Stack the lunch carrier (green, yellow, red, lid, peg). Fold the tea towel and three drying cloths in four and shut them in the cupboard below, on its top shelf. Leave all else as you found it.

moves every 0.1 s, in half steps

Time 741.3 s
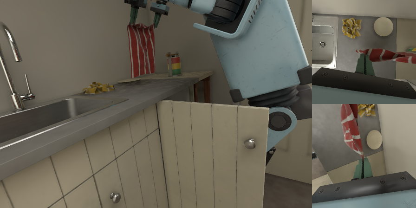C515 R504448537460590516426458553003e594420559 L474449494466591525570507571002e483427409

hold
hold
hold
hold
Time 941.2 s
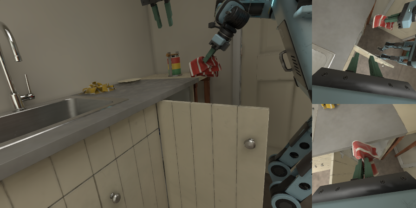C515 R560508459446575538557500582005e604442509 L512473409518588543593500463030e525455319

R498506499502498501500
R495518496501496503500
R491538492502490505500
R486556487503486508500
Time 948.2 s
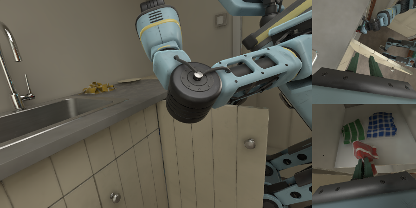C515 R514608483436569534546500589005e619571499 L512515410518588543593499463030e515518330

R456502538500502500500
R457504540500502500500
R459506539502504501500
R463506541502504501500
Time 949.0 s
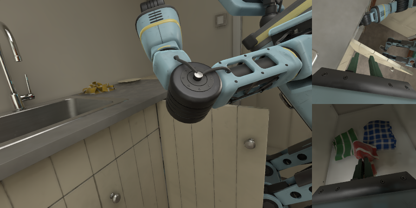C515 R499612500437569537551500586005e609565497 L512515410518588543593499463030e515518330

R505518530498504499500e498496510
R511518524499504497500
R511516520499504497500
R508512512
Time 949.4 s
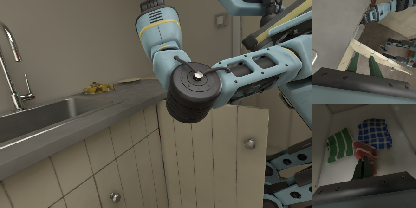C515 R501615505439570538553500585005e609564499 L512515410518588543593499463030e515518330

R506506507500502500500
R503502503
hold
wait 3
R503500499
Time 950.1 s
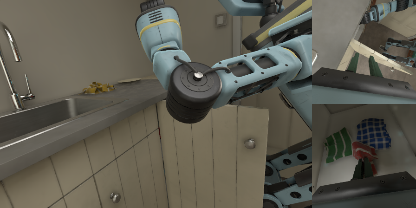C515 R502616506440570539554500584005e610565499 L512515410518588543593499463030e515518330

R506498501
R514494502499500497500
R522488500499502497500
R526486500499502497500
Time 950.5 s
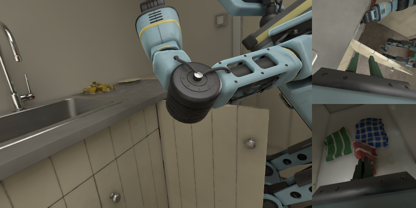C515 R506614506441571539555500584005e612566501 L512515410518588543593499463030e515518330

R528484501499502497500
R528486501
R530490500497502497500
R531494498497502497500
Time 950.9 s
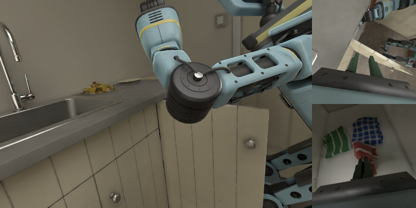C515 R511612506442572538555500583005e617567505 L512515410518588543593499463030e515518330

R533496499497502497500
R534502497497502497500e523504517
R534504497497502497500
R532506496
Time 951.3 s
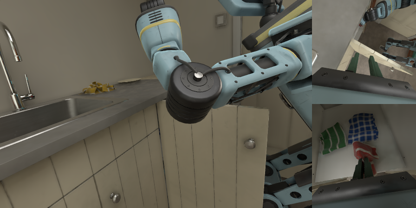C515 R519612505445574538556500583005e623568508 L512515410518588543593499463030e515518330

R529508497499502497500
R522514499499502497500
R513518501499500497500
R508522501
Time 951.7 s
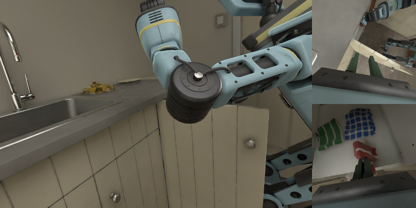C515 R524615505446576537557500582005e626570509 L512515410518588543593499463030e515518330

R506524501
R504524502
R502524501
R500522500
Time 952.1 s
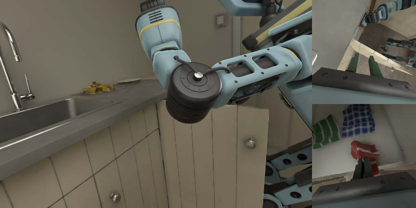C515 R524620505446576537557500582005e627571507 L512515410518588543593499463030e515518330

R500522500501500503500
R499522502503500503500
R499522502
R499518502501500503500
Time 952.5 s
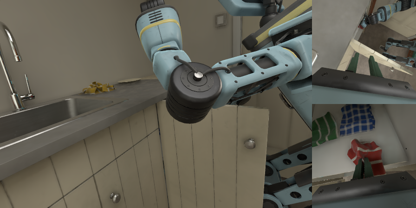C515 R524625506445574538557500582005e628573506 L512515410518588543593499463030e515518330

R499516502501500503500
R499510502
R497506501
hold
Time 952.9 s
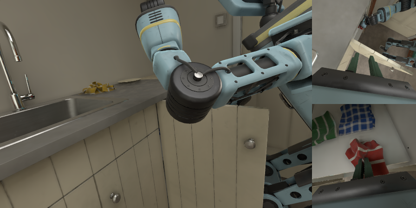C515 R524627506444574539557500582005e628573505 L512515410518588543593499463030e515518330

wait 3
R499502502
R497504503502500501500
R494506504501500503500e495496502
R493508506
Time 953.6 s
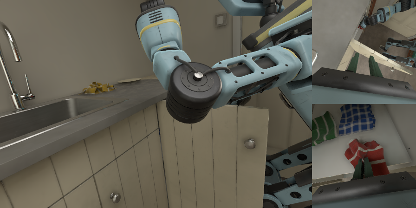C515 R523627507444573539557500582005e627573505 L512515410518588543593499463030e515518330

R492508509
R490506509502500501500
R491502511
R490502513
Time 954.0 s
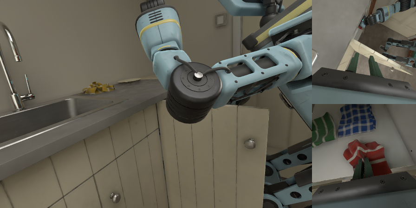C515 R521628509443572540557499582005e626572504 L512515410518588543593499463030e515518330

R487502514
R487502514
R487502514
R487500514
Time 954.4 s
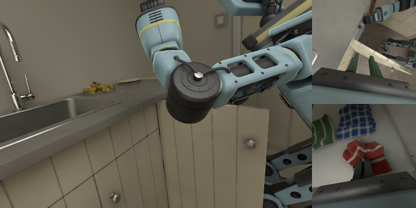C515 R519629512443572540557500582005e623571504 L512515410518588543593499463030e515518330

R488500512
R488502512
R486502512
R486500513
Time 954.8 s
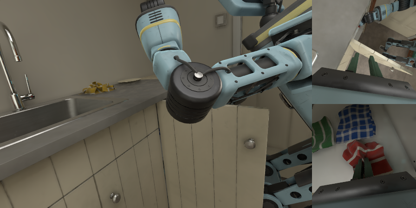C515 R516629514443572540557500582005e621570504 L512515410518588543593499463030e515518330

R488500512
R488502512
R486502512
R486500512
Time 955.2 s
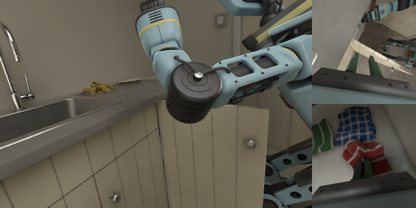C515 R513629517443572540557500582005e618569503 L512515410518588543593499463030e515518330

R489500511
R493502506
R497502503
hold
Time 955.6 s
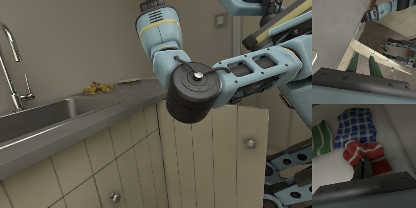C515 R511629518443572540557500582005e616568503 L512515410518588543593499463030e515518330

hold
hold
R500502500
R500506500
R500510500
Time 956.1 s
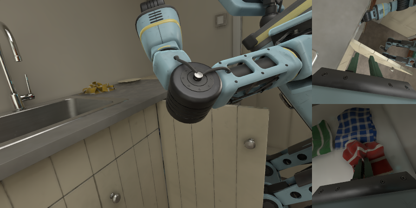C515 R511629518443572540557500582005e616568503 L512515410518588543593499463030e515518330

R500510500
R500512500
hold
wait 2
R502512501498500499514
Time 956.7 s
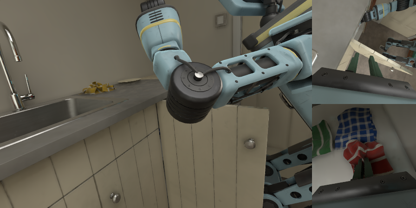C515 R511630518443572540557500582005e616568502 L512515409518588543593500463030e515518330

hold
R502510501
hold
R501506498501500498508
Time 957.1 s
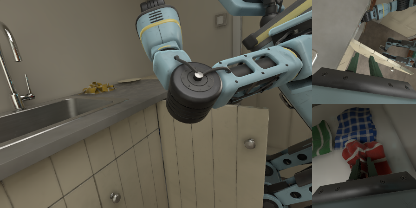C515 R511630519443572539557500582019e616568502 L512515409518588543593500463030e515518330

R501508498
hold
R503510499
R503510499499500497508
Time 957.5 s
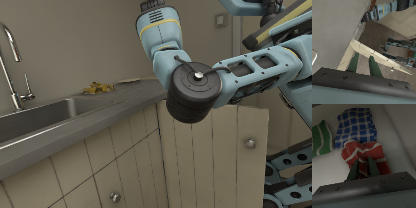C515 R511630518443571540557500582026e616568502 L512515409518588543593500463030e515518330

hold
hold
R503512499
R503512499499500497507
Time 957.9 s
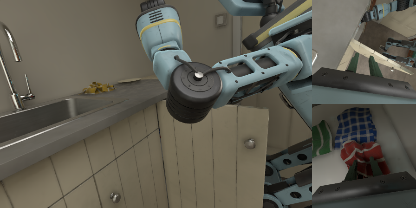C515 R511630518443572540557500582040e616568502 L512515409518588543593500463030e515518330

R503510499
hold
R503512499501500498500
R503512499501500498508
R503510499
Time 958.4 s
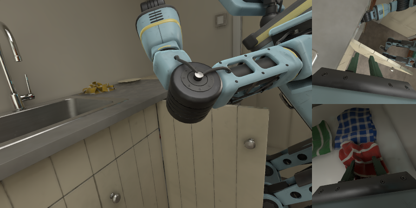C515 R511630518442571540557500582048e616568502 L512515409518588543593500463030e515518330

hold
hold
R503512499499500497508
hold
hold
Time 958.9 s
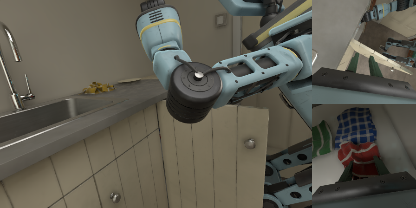C515 R511630518442572539557501582056e616568502 L512515409518588543593500463030e515518330

hold
R503510499502500496508
hold
R501512498
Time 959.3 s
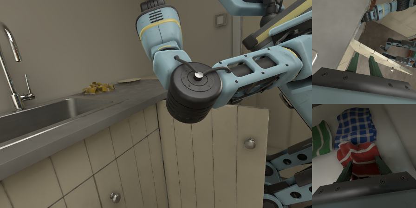C515 R511630518443572540557501582063e616568502 L512515409518588543593500463030e515518330

hold
R503510499501500498508
hold
hold
R503512499
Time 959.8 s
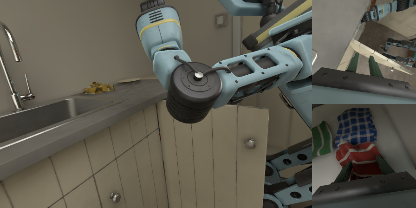C515 R511630518442571540557501582071e616568502 L512515409518588543593500463030e515518330

R503512499500498496508
hold
R504512502502500496500
hold
